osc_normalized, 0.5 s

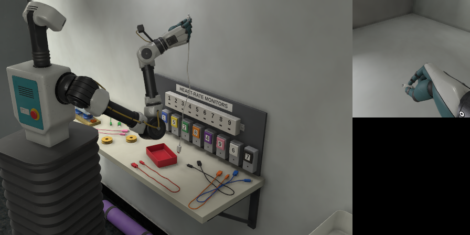R 428 -391 1558, 92 -1 38, -12 -95 29, 0, tips 16 37 124, 16 57 125, 6 45 62, -10 43 56, -22 42 50. Base. Camera -957 -1168 1829, 79 47 -41, 52 -86 1

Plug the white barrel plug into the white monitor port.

[0.000, 0.000, 0.000, 0.000, 0.000, 0.000, 0.99, 0.000, 0.000, 0.000, 0.000, 0.000, 0.000, 0.000, 0.000, 0.000, 0.000, 0.000, 0.000, 0.000, 0.000, 0.000, 0.000, 0.000, 0.000]
